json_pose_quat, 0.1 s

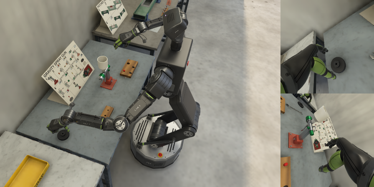R 449 -210 1024, 44 -1 -90, 58 76 28, 83, tips 15 -3 124, 23 96 126, 6 96 125, -10 40 66, -21 39 60. L 583 512 850, 1 0 -100, -97 -23 -1, 90, tips 15 6 125, 24 -100 126, 7 -99 126, -10 -40 66, -21 -39 60. Base. Camera -47 1006 2042, 16 -62 -77, -95 -31 6
{"right": {"position": [0.449, -0.210, 1.024], "rotation": [0.214, 0.335, 0.915, 0.074], "gripper": 0.083, "thumb": [0.015, -0.003, 0.124], "index": [0.023, 0.096, 0.126], "middle": [0.006, 0.096, 0.125], "ring": [-0.010, 0.040, 0.066], "little": [-0.021, 0.039, 0.060]}, "left": {"position": [0.583, 0.512, 0.850], "rotation": [0.004, -0.783, 0.622, -0.003], "gripper": 0.090, "thumb": [0.015, 0.006, 0.125], "index": [0.024, -0.100, 0.126], "middle": [0.007, -0.099, 0.126], "ring": [-0.010, -0.040, 0.066], "little": [-0.021, -0.039, 0.060]}, "base": [0.000, 0.000, 0.000]}

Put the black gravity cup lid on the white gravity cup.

{"right": {"position": [0.450, -0.210, 1.023], "middle": [0.006, 0.095, 0.125]}, "left": {"position": [0.584, 0.511, 0.842], "rotation": [0.003, -0.783, 0.622, -0.002], "thumb": [0.015, 0.005, 0.125], "ring": [-0.010, -0.040, 0.065]}}
